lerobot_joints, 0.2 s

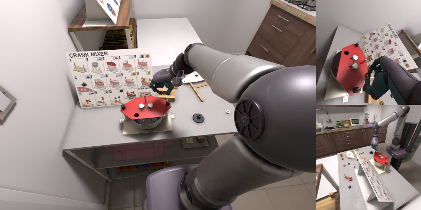R joints -8 2 -12 110 41 58 -84, 440 84 179, 0 0 -100, 48 87 -1, 5, tips 18 33 106, 18 60 108, 6 45 62, -10 43 56, -22 42 51. Torso joints 614. Base. Camera 16 145 633, 62 -7 -78, -11 -99 0
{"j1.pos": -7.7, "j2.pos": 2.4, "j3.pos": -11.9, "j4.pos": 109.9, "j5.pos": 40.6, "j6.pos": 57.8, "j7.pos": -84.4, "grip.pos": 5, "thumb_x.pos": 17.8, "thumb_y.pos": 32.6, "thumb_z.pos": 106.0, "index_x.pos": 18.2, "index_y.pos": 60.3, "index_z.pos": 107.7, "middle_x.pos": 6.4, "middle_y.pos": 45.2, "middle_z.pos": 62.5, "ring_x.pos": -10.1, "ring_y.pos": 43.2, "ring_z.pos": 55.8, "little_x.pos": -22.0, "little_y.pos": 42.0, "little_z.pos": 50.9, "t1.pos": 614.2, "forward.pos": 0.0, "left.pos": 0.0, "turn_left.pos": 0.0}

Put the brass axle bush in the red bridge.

{"j1.pos": -13.0, "j2.pos": 3.9, "j3.pos": -7.1, "j4.pos": 108.0, "j5.pos": 39.4, "j6.pos": 51.6, "j7.pos": -74.9, "grip.pos": 0, "thumb_x.pos": 17.7, "thumb_y.pos": 35.3, "thumb_z.pos": 104.5, "index_x.pos": 19.1, "index_y.pos": 55.3, "index_z.pos": 105.3, "middle_x.pos": 6.4, "middle_y.pos": 44.4, "middle_z.pos": 63.0, "ring_x.pos": -10.2, "ring_y.pos": 43.4, "ring_z.pos": 55.7, "little_x.pos": -21.3, "little_y.pos": 41.2, "little_z.pos": 51.5, "t1.pos": 614.2, "forward.pos": 0.0, "left.pos": 0.0, "turn_left.pos": 0.0}
